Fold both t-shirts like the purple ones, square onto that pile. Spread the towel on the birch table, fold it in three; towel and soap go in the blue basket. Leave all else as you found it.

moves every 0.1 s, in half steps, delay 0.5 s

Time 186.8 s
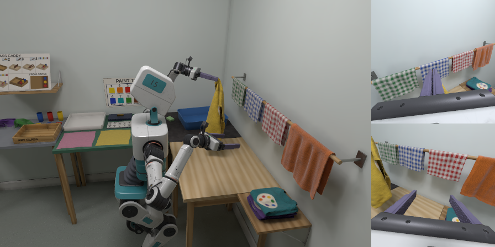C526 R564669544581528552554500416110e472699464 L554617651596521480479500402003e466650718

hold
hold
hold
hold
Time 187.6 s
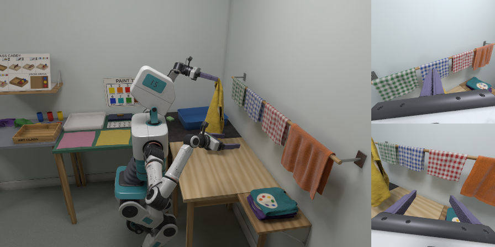C526 R564669544581528552554500416110e472699464 L554617651596521480479500402003e466650718

hold
hold
hold
hold
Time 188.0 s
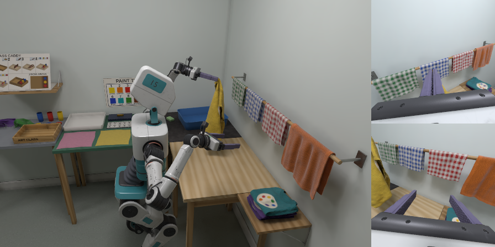C526 R564669544581528552554500416110e472699464 L554617651596521480479500402003e466650718

hold
hold
hold
hold
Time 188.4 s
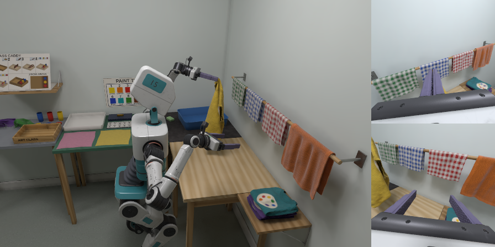C526 R564669544581528552554500416110e472699464 L554617651596521480479500402003e466650718

hold
hold
hold
hold
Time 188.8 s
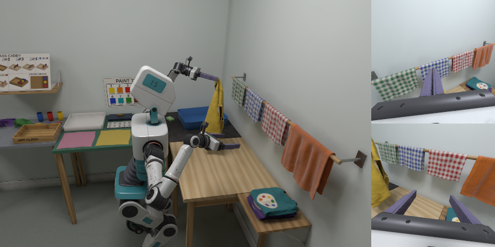C526 R564669544581528552554500416110e472699464 L554617651596521480479500402003e466650718

hold
hold
hold
hold
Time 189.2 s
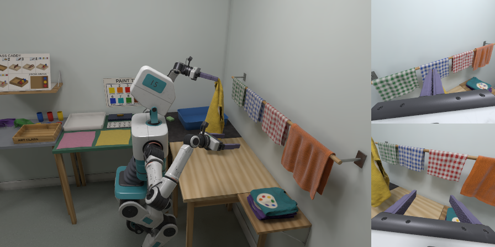C526 R564669544581528552554500416110e472699464 L554617651596521480479500402003e466650718

hold
hold
hold
hold
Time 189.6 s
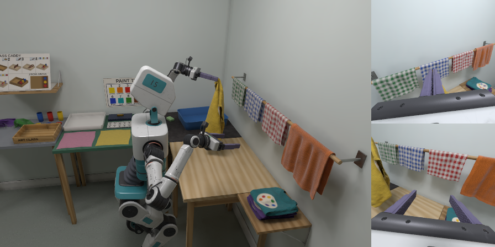C526 R564669544581528552554500416110e472699464 L554617651596521480479500402003e466650718

hold
hold
hold
hold
